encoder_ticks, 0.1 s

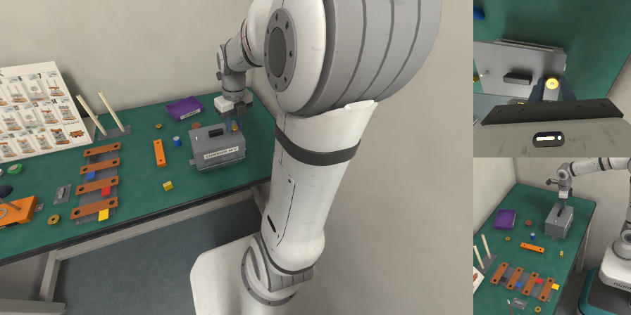R joints 5 4 115 0 61 162, 467 -37 123, 0 0 -100, 23 -97 0, 31. Torso joints 348. Camera -4 124 555, 60 -22 -77, -34 -94 0
2105,2096,3356,2045,2739,3891,31,348

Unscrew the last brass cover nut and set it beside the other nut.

2104,2094,3359,2043,2733,3968,31,348
